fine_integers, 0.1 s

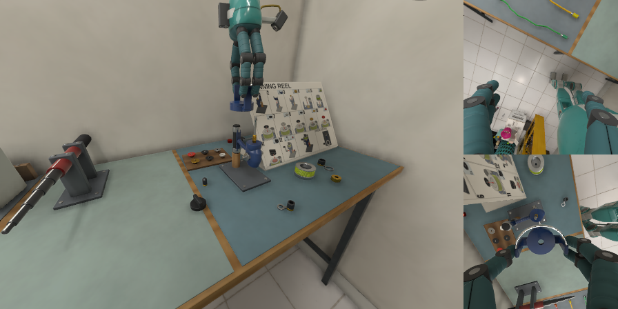R 408 -340 257, -1 1 -100, -85 53 2, 73, tips 0 -45 146, 12 46 147, -12 45 147. L 290 343 338, 1 0 -100, 10 -100 0, 126, tips 0 75 145, 12 -74 147, -12 -74 147. Base. Head -46 26. Camera 172 -66 272, 63 -65 -43, -72 -70 0
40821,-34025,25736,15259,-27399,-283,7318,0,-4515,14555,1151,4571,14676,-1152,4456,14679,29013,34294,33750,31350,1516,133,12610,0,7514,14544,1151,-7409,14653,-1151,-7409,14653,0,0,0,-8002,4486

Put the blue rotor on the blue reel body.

40673,-34380,25600,15258,-27403,-280,5823,0,-2729,14360,1151,3098,14580,-1151,3071,14582,28996,34288,33732,31349,1513,133,12610,0,7516,14543,1151,-7410,14652,-1152,-7410,14652,-23,-16,-1,-7997,4486
